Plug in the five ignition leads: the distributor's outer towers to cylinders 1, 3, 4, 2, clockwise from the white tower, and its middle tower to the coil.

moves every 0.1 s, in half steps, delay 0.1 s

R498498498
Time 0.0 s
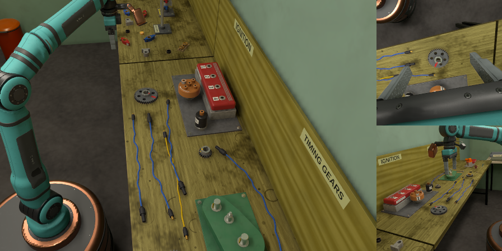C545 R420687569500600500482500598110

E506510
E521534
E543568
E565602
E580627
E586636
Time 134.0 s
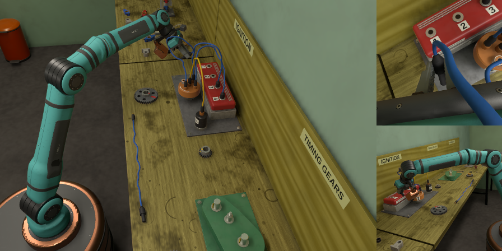C545 R506723600564577491487499401019

R455586564501462524500
R455582561500464524500
R458576557498466522500
R466558544498472518500
R474540532498480514500
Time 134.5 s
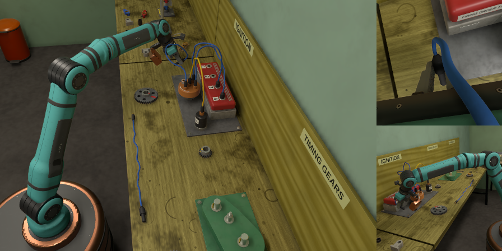C545 R496744616547588508518500402019

R484520515
hold
hold
hold
hold
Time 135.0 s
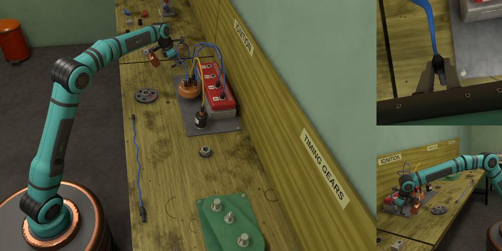C545 R492750620541591511526500404019

E500503
E500519
E500548
E500578
E500593
E500585
E500558
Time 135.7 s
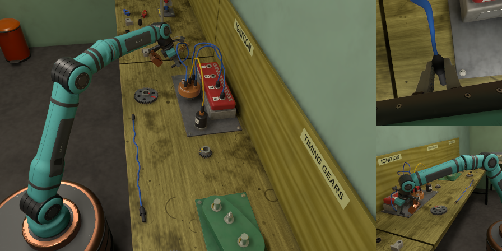C545 R492750620541591511526500404019

hold
hold
hold
hold
hold
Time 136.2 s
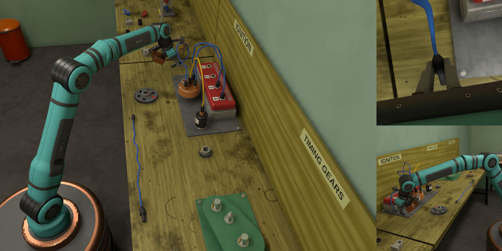C545 R492750620541591511526500404019

hold
R488498499500506500500
R476498498500514500500
R455500496500526500500
R442500494500536500500
R432502495500542502500
R426504496500546502500
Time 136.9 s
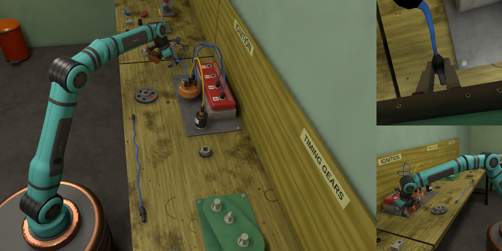C545 R488750620542591507517500401019

R424504496500546502500
R424504496500546502500
R424502495500546502500
R423504496500546502500
R423504495500548502500
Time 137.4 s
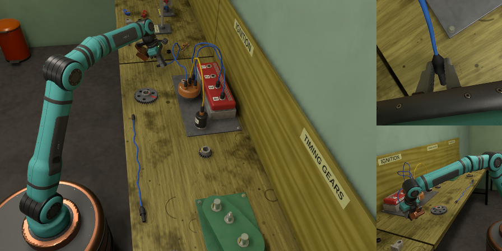C545 R471752619540591492480500402019

R424506496500546500500
R437514497500538500500
R451522498500528500500
R471530497501516502500
R486532496
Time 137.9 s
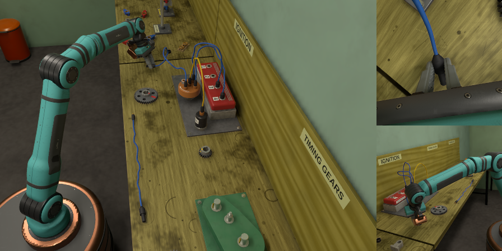C545 R456755619536591480451500413019

R495522496
R499510498
hold
hold
hold
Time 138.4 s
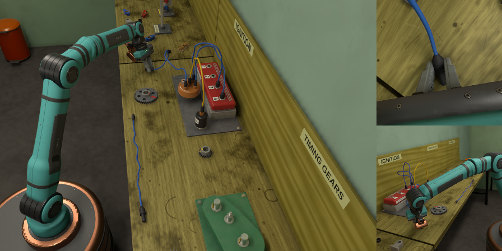C545 R455759619534592479448500414019

hold
R499496498500502500510
R499496498500502500509
hold
hold
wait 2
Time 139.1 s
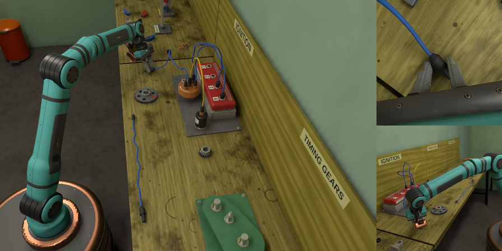C545 R455759619534592479448500415029

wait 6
R498496497500500500517
hold
hold
hold
hold
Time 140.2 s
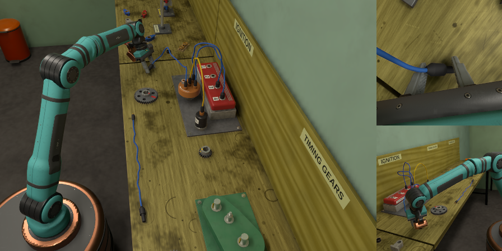C545 R455759619534592479448500415046

hold
R499496498504498502500
R499492498507496507500
R501488497510494517500
R504484495514492527500
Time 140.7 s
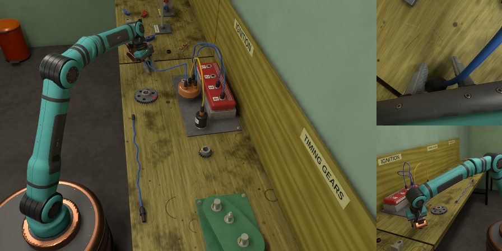C545 R455759619533592480448500414046

R507480496518490534500
R505478497522488538500
R504476495522488540500
R504476495522488541500
R504474496519488542500
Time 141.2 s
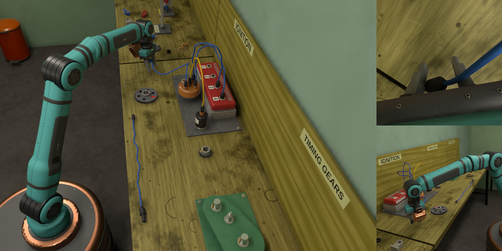C545 R456756618511599495455500411046

R505474496518488542500
R504474494517488543500
R506472493518488542500
R503472492518488542500
R503472492516488541500
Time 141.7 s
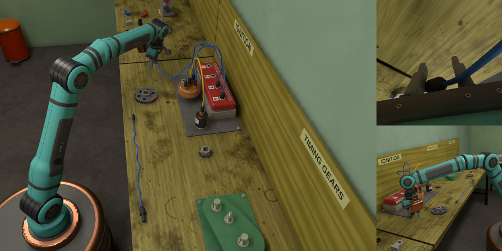C545 R457751618480598508463500407046

R502474493513490534500
R502480493509492526500
R501486496506496517500
hold
hold
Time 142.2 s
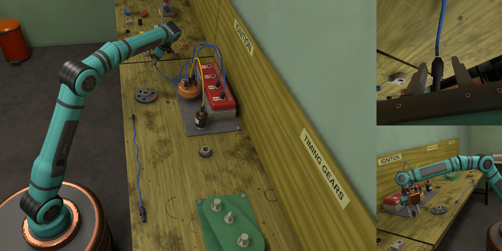C545 R458747617456589514470501405046

hold
hold
hold
hold
hold
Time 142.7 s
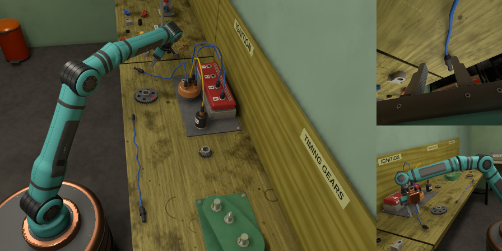C545 R458746617455588515470500405046

hold
hold
R497496497500500500489
R487500498500498506500
R477504499500498513500
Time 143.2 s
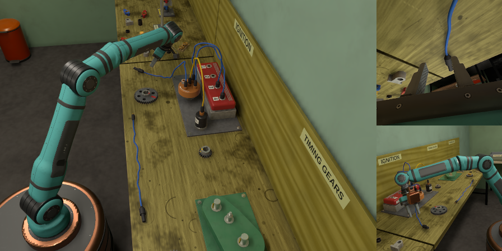C545 R458746617455588515470500405036

R468508500501496523500
R465506501501496531500
R464504498502496539500
R466502498500496544500
R468502497498494542500
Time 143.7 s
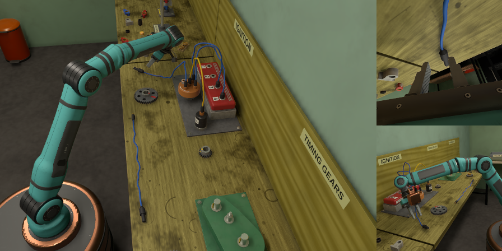C545 R452748617441579514472496404035

R468502497496494538500
R468504498495494528500
R470504497497496519500
R481502498
hold
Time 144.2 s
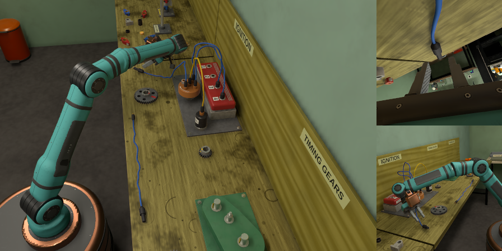C545 R445750617422562509478487403035

hold
hold
hold
R491512498
R484526500
R478538501502502500500
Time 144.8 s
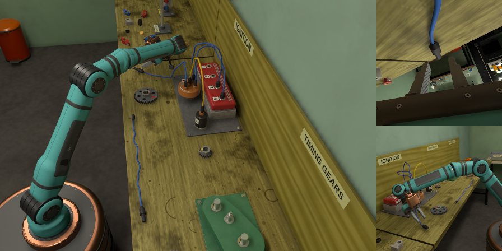C545 R444750617421561509479486403035

R478538503
R480534500
R484526500
R487516499
hold
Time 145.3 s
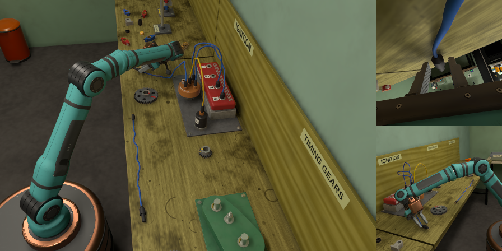C545 R440759617421561510478487403035

hold
hold
R500496498500500500465
hold
hold
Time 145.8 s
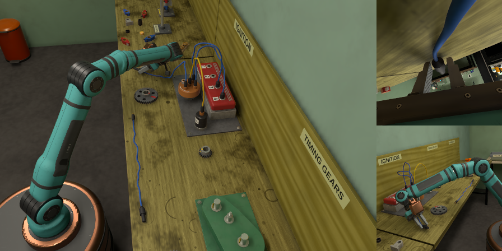C545 R439760617421561510478487403020

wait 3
R500478498499500494500
R502456500499500488500
R506424501499502480500
R513406503500502471500
R526396506497502464500
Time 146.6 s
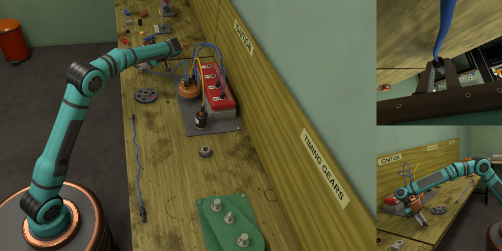C545 R440754618425565510477488403019

R538396511496502458500
R554406517495504456500
R565418520496504453500
R575436525495504454500
R583448528494502452500
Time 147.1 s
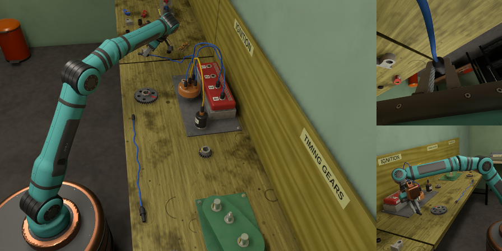C545 R449734621447585509472492404019

R589460523492502452500
R593466515491502452500
R592470500492502454500
R591470487491502452500
R589472475491502453500
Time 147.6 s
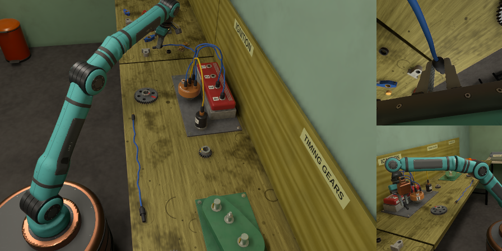C545 R468725625479598504469498405019

R588474466489502453500
R586474454488502453500
R586474447486502454500
R584474437486502454500
R584476430486502454500
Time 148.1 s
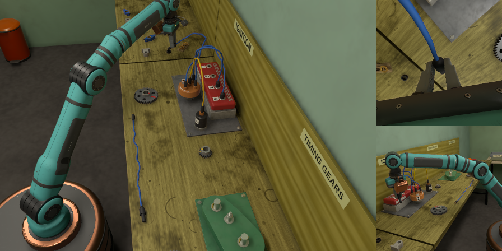C545 R487720618513599497467501406019

R583478424485504452500
R583480422483504453500
R584482421484502455500
R588488421482502456500
R592494419482502458500
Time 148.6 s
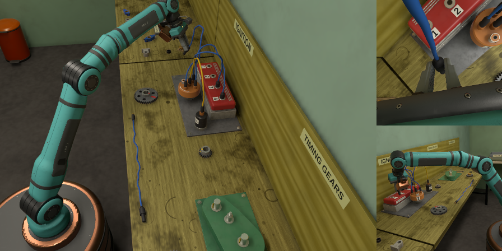C545 R506715604545588485465502406019

R590504420484504461500
R585514425485502467500
R577522432487502473500
R572530438489500476500
R569536446492502479500
